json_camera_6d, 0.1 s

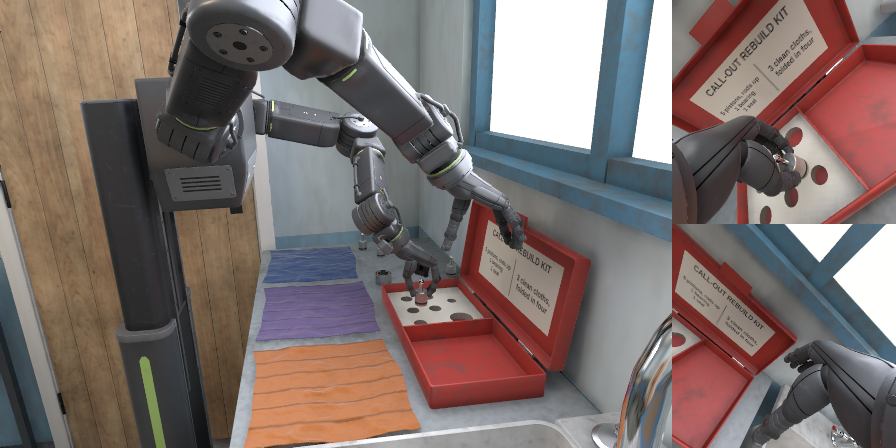R 217 28 676, 5 96 29, 99 -7 8, 81, tips 13 -10 103, 18 89 104, 3 90 105, -11 90 102, -24 88 86. L 184 144 958, 5 96 28, -99 8 -8, 20, tips 13 -22 104, 20 -54 105, 5 -54 106, -8 -36 47, -18 -35 43. Base. Camera 514, -5 -96 -28
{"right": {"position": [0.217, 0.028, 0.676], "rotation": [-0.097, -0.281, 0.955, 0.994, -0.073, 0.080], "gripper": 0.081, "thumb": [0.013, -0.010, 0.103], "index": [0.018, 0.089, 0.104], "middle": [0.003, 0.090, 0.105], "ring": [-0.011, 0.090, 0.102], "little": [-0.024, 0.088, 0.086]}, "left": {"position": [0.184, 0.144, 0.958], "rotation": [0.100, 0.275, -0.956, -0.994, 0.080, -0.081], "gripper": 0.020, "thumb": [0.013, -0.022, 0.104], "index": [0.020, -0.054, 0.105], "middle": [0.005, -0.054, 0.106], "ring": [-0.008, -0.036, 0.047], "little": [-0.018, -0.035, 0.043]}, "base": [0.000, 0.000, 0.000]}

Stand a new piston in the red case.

{"right": {"position": [0.217, 0.028, 0.677], "rotation": [-0.097, -0.280, 0.955, 0.994, -0.073, 0.079], "gripper": 0.081, "thumb": [0.013, -0.010, 0.103], "index": [0.018, 0.089, 0.104], "middle": [0.003, 0.090, 0.105], "ring": [-0.011, 0.090, 0.102], "little": [-0.024, 0.088, 0.086]}, "left": {"position": [0.182, 0.168, 0.957], "rotation": [0.099, 0.273, -0.957, -0.994, 0.080, -0.080], "gripper": 0.005, "thumb": [0.014, -0.039, 0.099], "index": [0.019, -0.045, 0.102], "middle": [0.005, -0.045, 0.102], "ring": [-0.009, -0.036, 0.046], "little": [-0.018, -0.035, 0.042]}, "base": [0.000, 0.000, 0.000]}
